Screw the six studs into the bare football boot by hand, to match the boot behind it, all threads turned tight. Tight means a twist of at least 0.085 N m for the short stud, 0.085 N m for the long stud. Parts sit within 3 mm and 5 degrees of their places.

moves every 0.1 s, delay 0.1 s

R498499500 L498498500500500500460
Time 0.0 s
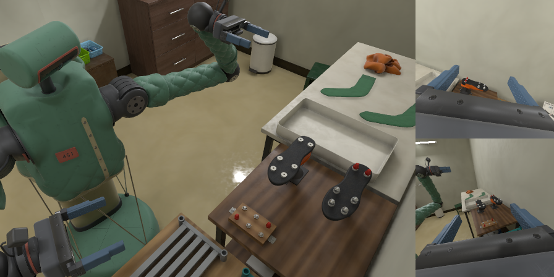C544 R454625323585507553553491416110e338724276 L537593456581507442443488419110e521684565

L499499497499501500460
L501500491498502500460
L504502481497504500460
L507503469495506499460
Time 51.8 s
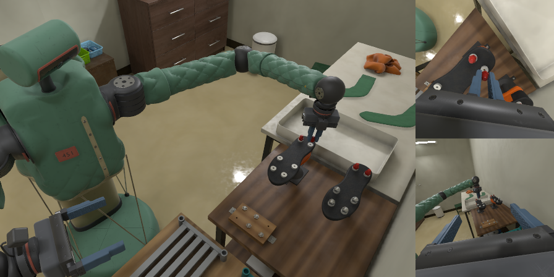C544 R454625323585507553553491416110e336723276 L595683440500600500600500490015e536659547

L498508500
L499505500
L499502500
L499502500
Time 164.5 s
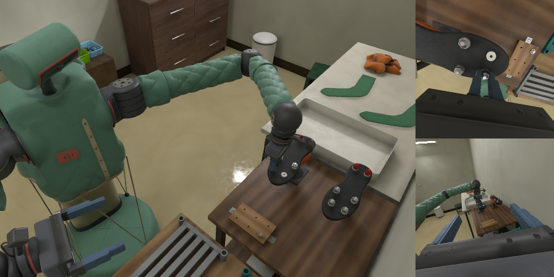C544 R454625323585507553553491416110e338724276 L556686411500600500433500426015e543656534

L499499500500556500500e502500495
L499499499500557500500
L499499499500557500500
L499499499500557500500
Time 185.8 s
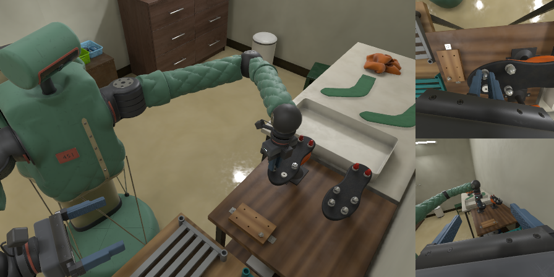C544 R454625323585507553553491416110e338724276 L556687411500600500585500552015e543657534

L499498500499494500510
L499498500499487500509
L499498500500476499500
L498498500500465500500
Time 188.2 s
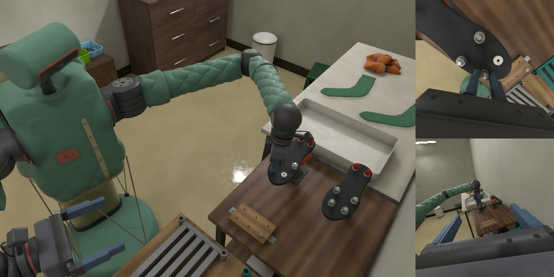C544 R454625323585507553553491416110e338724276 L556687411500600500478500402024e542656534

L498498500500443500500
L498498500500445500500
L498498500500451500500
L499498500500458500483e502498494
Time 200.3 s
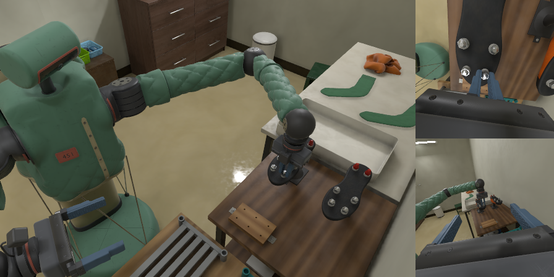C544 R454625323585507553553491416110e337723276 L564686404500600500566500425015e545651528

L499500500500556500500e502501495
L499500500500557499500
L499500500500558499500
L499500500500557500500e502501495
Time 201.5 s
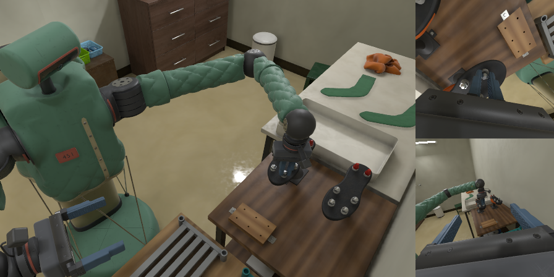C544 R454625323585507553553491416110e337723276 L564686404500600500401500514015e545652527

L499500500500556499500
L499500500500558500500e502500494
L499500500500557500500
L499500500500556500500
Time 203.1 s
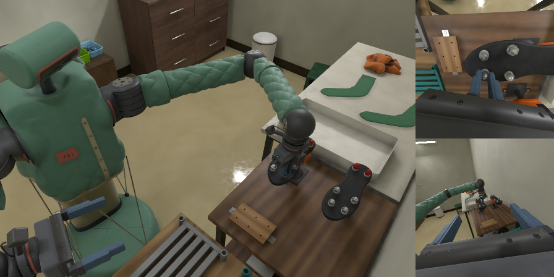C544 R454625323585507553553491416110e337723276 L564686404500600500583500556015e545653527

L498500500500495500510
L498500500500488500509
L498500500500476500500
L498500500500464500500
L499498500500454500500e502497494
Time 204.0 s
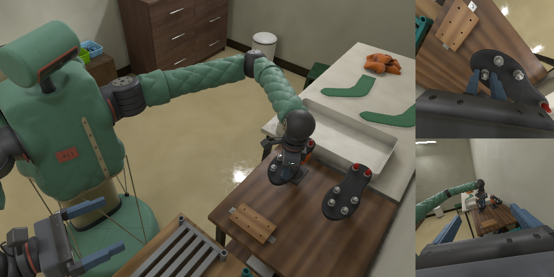C544 R454625323585507553553491416110e337723276 L564687404500600500509500600024e545653527

L499498500500444500500
L499497500500443500500
L498498500500443500500
L498498500500443499500e502499495
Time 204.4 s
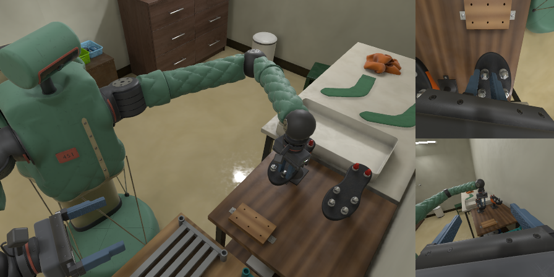C544 R454625323585507553553491416110e337723276 L564687404500600500434499575024e545652527

L498498500500442499500
L499498500499444500500
L499499500499443500500e501498496
L499499501500443500500
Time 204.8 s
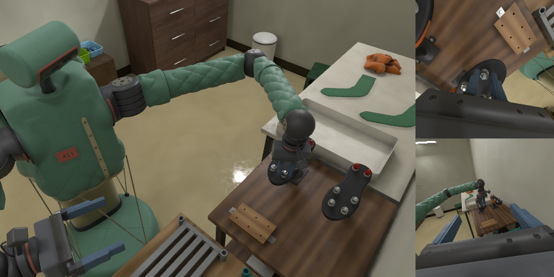C544 R454625323585507553553491416110e337723276 L564687404500600500400500503024e545652527

L498497500500443500500
L498498500500443500500
L499498500500443500500e502498494
L499498501500443500500
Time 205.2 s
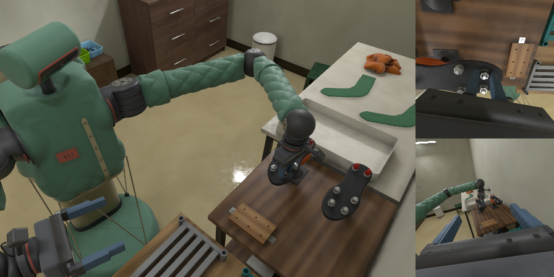C544 R454625323585507553553491416110e337723276 L564687404500600500429500430024e545652528

L499497500500443500500
L498499500500445500500e502498494
L498499500500444500500
L498498500500444500500
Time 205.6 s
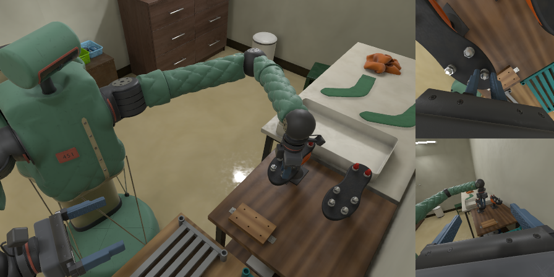C544 R454625323585507553553491416110e337723276 L564687404500600500502500400024e545651528

L499498500500444500500
L499498500500449500500e502498494
L499498501500458500483
L498497501500470500500
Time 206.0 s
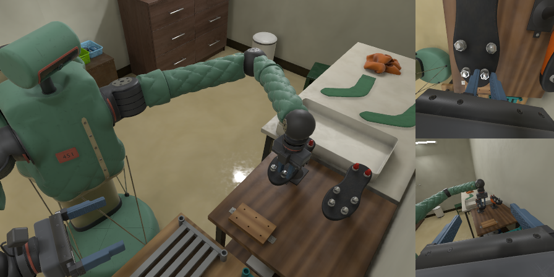C544 R454625323585507553553491416110e337723276 L564687404500600500572500430024e545651528

L498498500500482500500
L499498500500496500500
L498498500500509500500
L498498500500524500500
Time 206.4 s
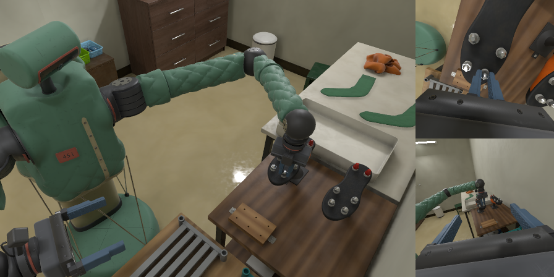C544 R454625323585507553553491416110e337723276 L564686404500600500588500453015e545651528

L498498500500535500500e502499494
L498498500500545500500
L498498500500553500500
L498498500500556500500e502501495
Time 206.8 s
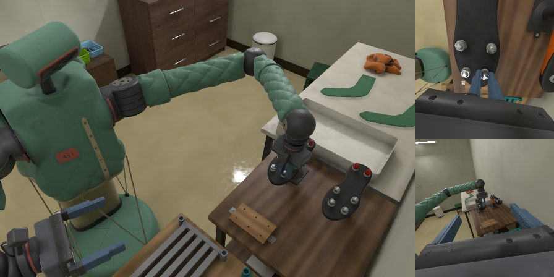C544 R454625323585507553553491416110e337723276 L564686404500600500559500419015e545651528

L498498500500556500500
L498498500500556500500
L498498500500556500500e502501495
L498498500500557500500
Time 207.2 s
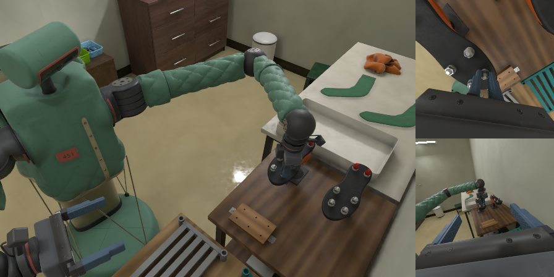C544 R454625323585507553553491416110e337723276 L564687404500600500482500402015e545651527

L498498500500557500500
L498498500500556500500e502501495
L498498500500557500500
L498498500500556500500
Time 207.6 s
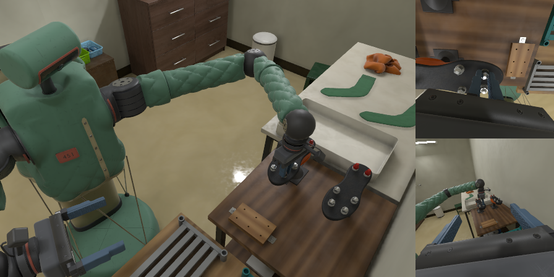C544 R454625323585507553553491416110e337723276 L564687404500600500422500438015e545652527

L498498500500557500500e502501495
L498498500500556500500
L498498500500557500500
L498498500500556500500
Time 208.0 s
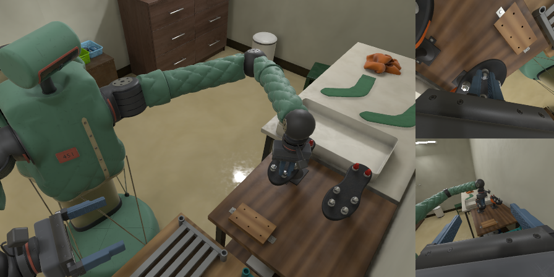C544 R454625323585507553553491416110e337723276 L564687404500600500403500524015e545652527

L498498500500557500500e502500494
L498498500500556500500
L498498500500556500500
L498498500500557500500e502502495
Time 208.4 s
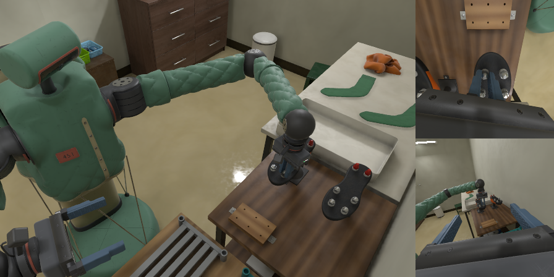C544 R454625323585507553553491416110e337723276 L564687404500600500450500587015e545652527

L498498500500558500500
L498498500500557500500
L498498500500555500500e502501495
L498498500500551500500
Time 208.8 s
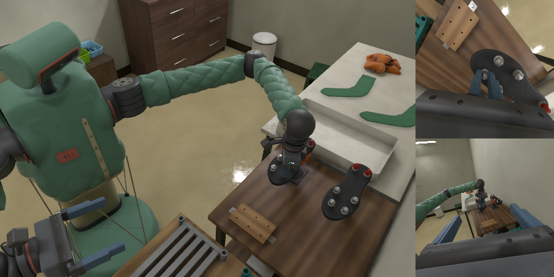C544 R454625323585507553553491416110e337723276 L564687404500600500528500596015e545653527

L498498500500543500500
L498498500500530500500
L498498500500519500500
L498498500500509500500
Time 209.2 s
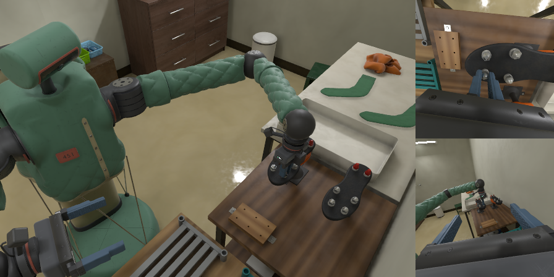C544 R454625323585507553553491416110e337723276 L564687404500600500578500562015e545654527

hold
hold
L498498500500494500510
L498498500500487500509
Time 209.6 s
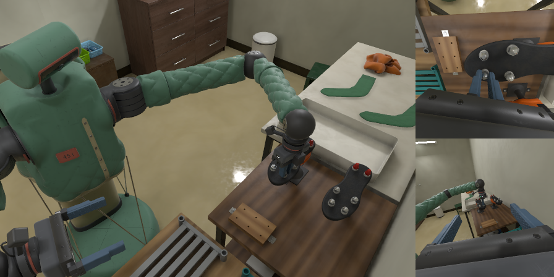C544 R454625323585507553553491416110e337723276 L564687404500600500583500555015e545654527

L498498500500476500500e502498494
L499498500500465500500
L499499500500454500500
L499499500500447500500e501498497
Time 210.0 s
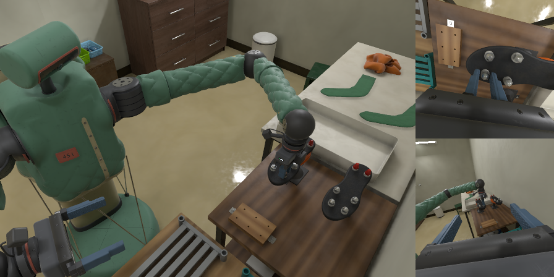C544 R454625323585507553553491416110e337723276 L564686404500600500562500579024e545653527

L499498500500444500500
L499497500500442500500
L498498500500443500500
L499498501500444500500e502498495
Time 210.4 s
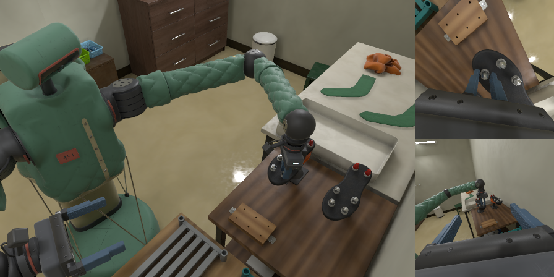C544 R454625323585507553553491416110e338724276 L564687404500600500488500599024e545653527

L499498501499443500500
L499498500499443500500
L498500500500444500500
L499498500501443500500e502498494
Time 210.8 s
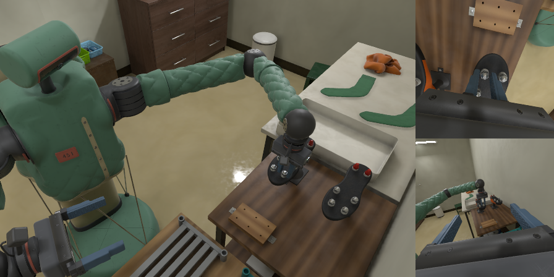C544 R454625323585507553553491416110e337723276 L564687404500600500420500560024e545653528

L499498500500443500500
L498497500500444500500
L498498500500443500500e502498494
L498498500500444500500
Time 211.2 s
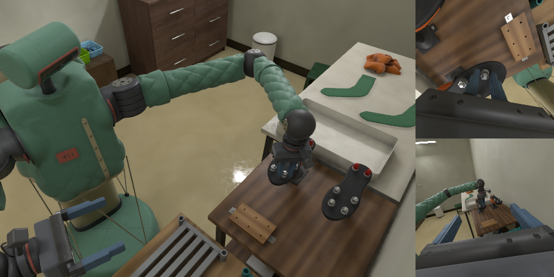C544 R454625323585507553553491416110e337723276 L564687404500600500401500483024e545652527

L499498500500444500500
L499498501500443500500e502499494
L499498501500444500500
L498498500500444500500
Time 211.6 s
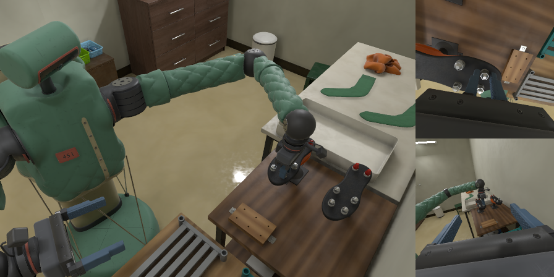C544 R454625323585507553553491416110e337723276 L564687404500600500445500417024e545652528

L498499500500444500500e502499494
L499498500500443500500
L499498500500444500500
L498498500500444500500e501497496
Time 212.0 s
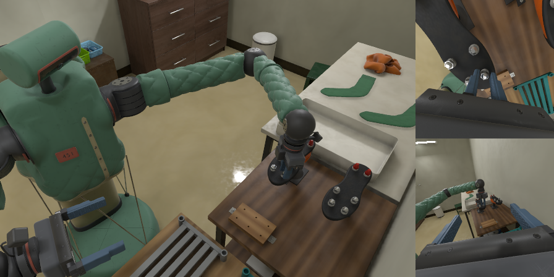C544 R454625323585507553553491416110e337723276 L564687404500600500512500401024e545651528

L498498500500450500500
L499497500500457500483
L499498500500470500500
L499499500500482500500
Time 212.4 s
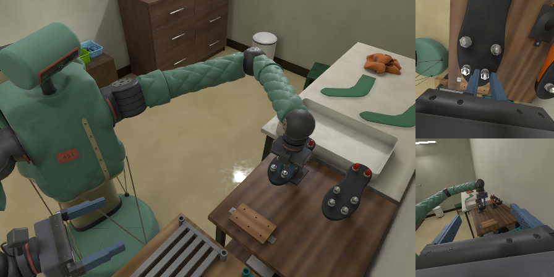C544 R454625323585507553553492416110e338723276 L564687404500600500581500441024e545650528

L499499500500496500500
L499499500500509500500
L499499501500523500500
L499499501500535500500e502500495
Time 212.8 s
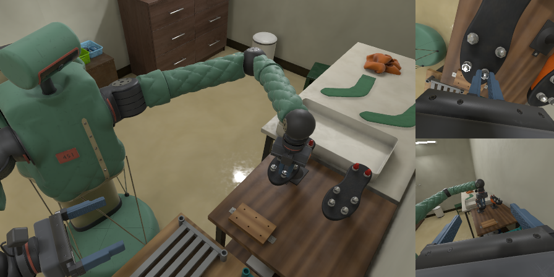C544 R454625323585507553553491416110e337723276 L564687404500600500586500449015e545651528

L499499500500546499500
L499499500500553499500
L499499500500555499500e502500494
L499499500500557499500
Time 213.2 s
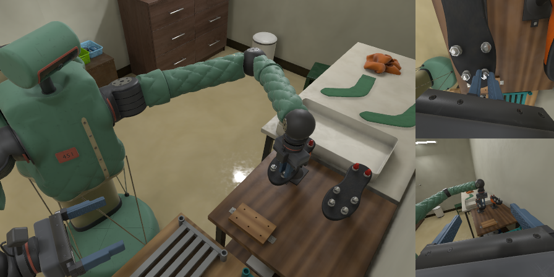C544 R454625323585507553553491416110e337723276 L564687404500600500551500414015e545651528

L499499500500557499500
L499499500500557500500
L499499500500557500500e502500495
L499499500500557499500
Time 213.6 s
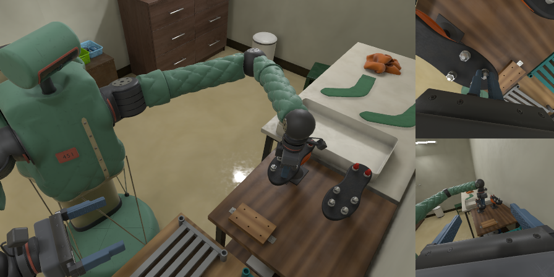C544 R454625323585507553553491416110e337723276 L564687404500600500463500407015e545652528

L499499500500556499500
L499499500500556500500
L499499500500557500500e502500494
L499499500500556499500
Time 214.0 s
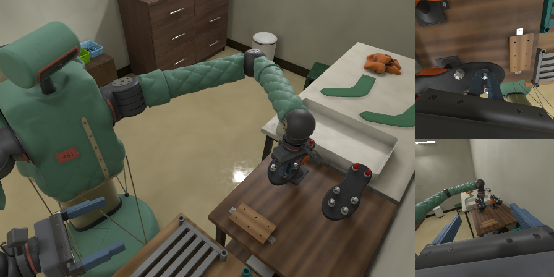C544 R454625323585507553553491416110e337723276 L564687404500600500407500464015e545652527

L498499500500557499500
L498499500500557500500e502500494
L498499500500557500500
L498499500500556500500
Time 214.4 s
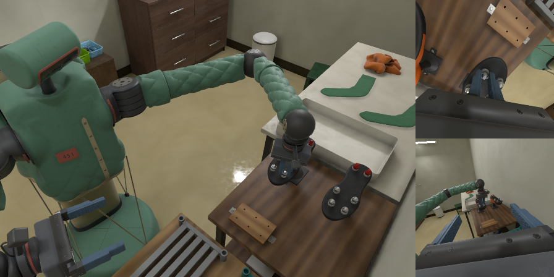C544 R454625323585507553553491416110e337723276 L564687404500600500406500534015e545652527

L498499500500557500500
L498499500500557500500e502499494
L498499500500556500500
L498499500500556500500
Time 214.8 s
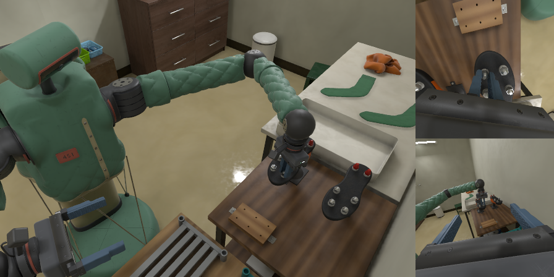C544 R454625323585507553553491416110e337723276 L564687404500600500469500595015e545653527

L498499500500557500500
L498499500500556500500
L498499500500550500500e502499494
L498499500500542500500
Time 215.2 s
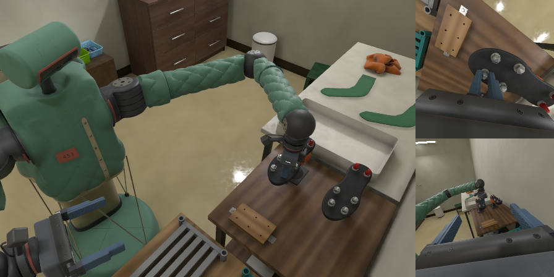C544 R454625323585507553553491416110e337723276 L564687404500600500538500593015e545654527

L498499500500530500500
L498499500500520500500
L498498500500509500500
hold
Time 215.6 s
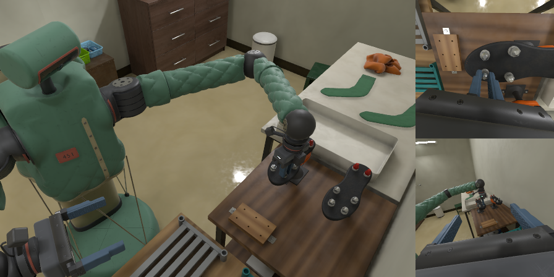C544 R454625323585507553553491416110e337723276 L564687404500600500582500558015e545653527

hold
L498498501500494500510
L498498501500487500509
L498498500500476500500
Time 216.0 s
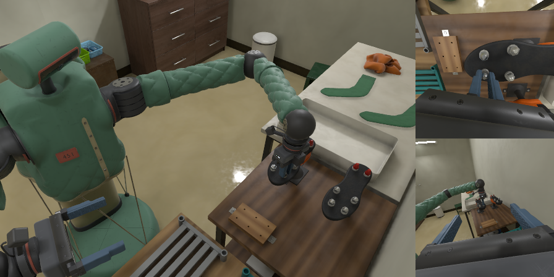C544 R454625323585507553553491416110e337723276 L564687404500600500582500558015e545653527

L498498500500465500500
L499499500500455500500e502499494
L499499500500447500500
L499498500500443500500e502498494
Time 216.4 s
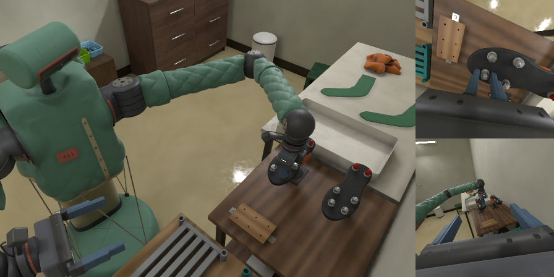C544 R454625323585507553553491416110e337723276 L564687404500600500547500588024e545654527

L499498500500443500500
L499498501500444500500
L498498501500444500500e501497497
L498498500500444500500
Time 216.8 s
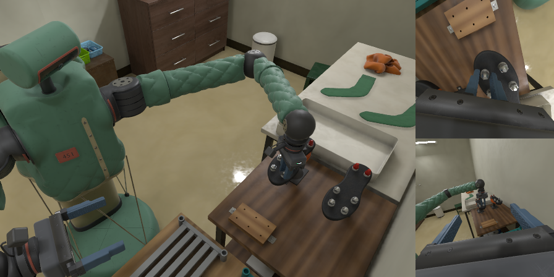C544 R454625323585507553553491416110e337723276 L564687404500600500468500595024e545653527

L498497500500443500500
L499498500500443500500
L499498500500443500500e502499495
L499499500500443500500
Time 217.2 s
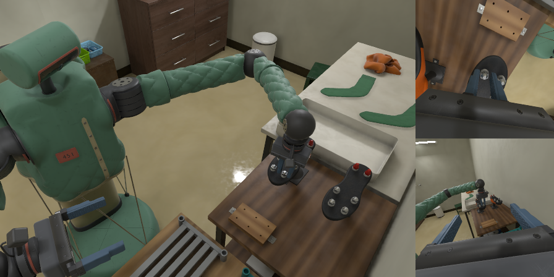C544 R454625323585507553553491416110e337723276 L564687404500600500415500552024e545652527

L498498500500444500500
L498499500500443499500e501498497
L499498500500443499500
L499498500500444500500
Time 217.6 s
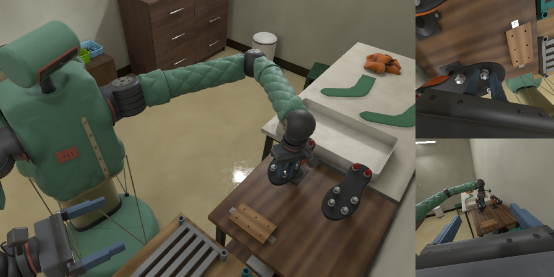C544 R454625323585507553553491416110e337723276 L564687404500600500404500473024e545652527

L499498500500443500500
L498498501500444500500e501497497
L498498501500444500500
L498498500500443500500
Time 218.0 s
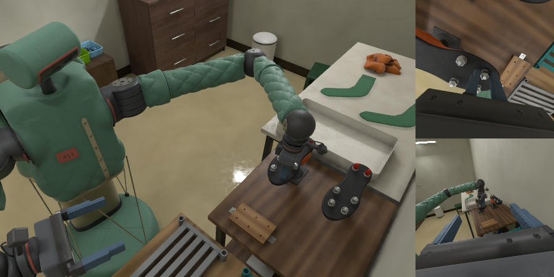C544 R454625323585507553553491416110e337723276 L564687404500600500453500412024e545651528

L499498500500444500500
L499498500500444500500
L499498500500444500500e502498495
L498498500500450500500
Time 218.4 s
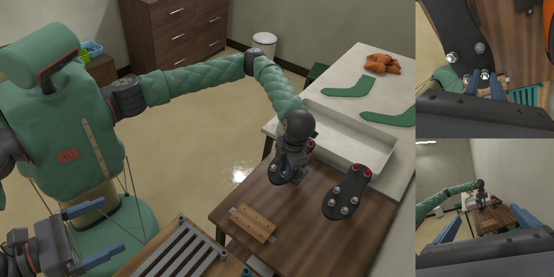C544 R454625323585507553553491416110e337723276 L564687404500600500541500409024e545651528

L498498500500457500483
L499499501500469500500
L499498500500483500500
L499498501500497500500
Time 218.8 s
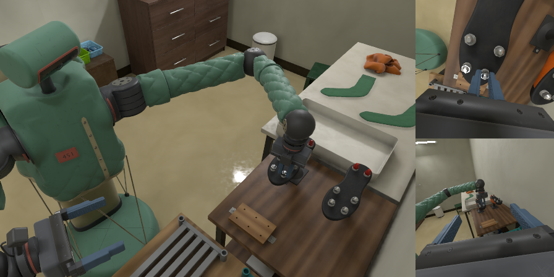C544 R454625323585507553553491416110e337723276 L564687404500600500586500449015e545651528

L499498500500509500500
L499498500500523500500e501496496
L499498500500535499500
L499498501500546499500
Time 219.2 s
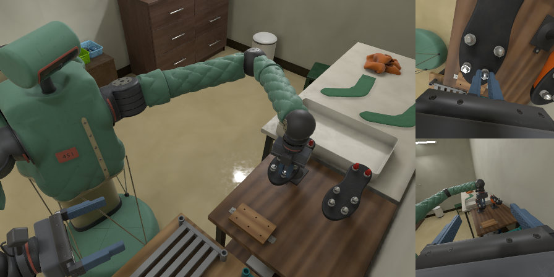C544 R454625323585507553553491416110e337723276 L564687404500600500581500441015e545650528

L499498501500553499500
L499498500500556500500
L499498500500556500500e502499495
L499498500500557499500
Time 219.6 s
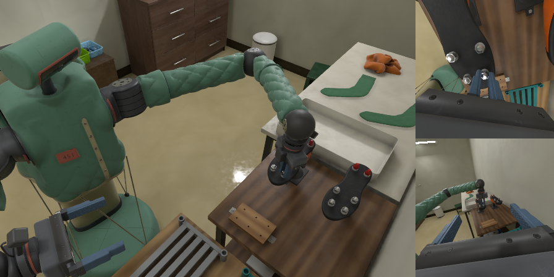C544 R454625323585507553553491416110e338723276 L564687404500600500522500403015e545651528

L499498500500557499500
L499498500500556500500
L499498500500556500500
L499498500500557499500e502500495
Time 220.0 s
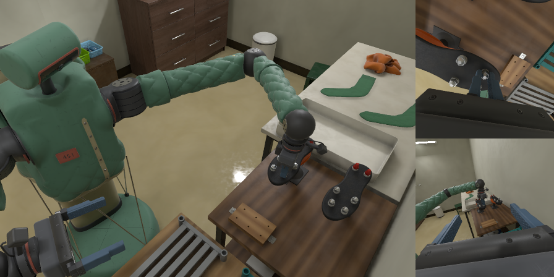C544 R454625323585507553553491416110e337723276 L564687404500600500444500417015e545652528

L499498500500557499500
L499498500500556500500
L499498500500556500500e502500494
L498498500500556500500
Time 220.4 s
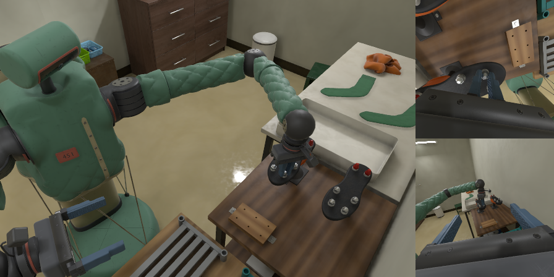C544 R454625323585507553553491416110e337723276 L564687404500600500401500483015e545652527

L498498500500556500500
L498498500500556500500
L498498500500557500500e502501495
L498498500500556500500
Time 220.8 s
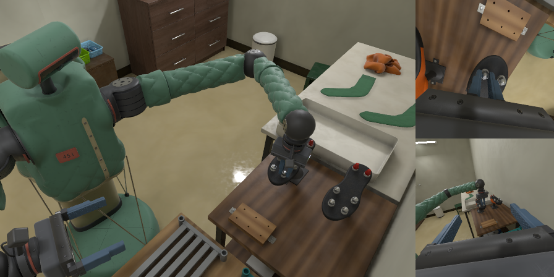C544 R454625323585507553553491416110e337723276 L564687404500600500420500560015e545653527

L498498500500558500500
L498498500500557500500e502500494
L498498500500556500500
L498498500500557500500
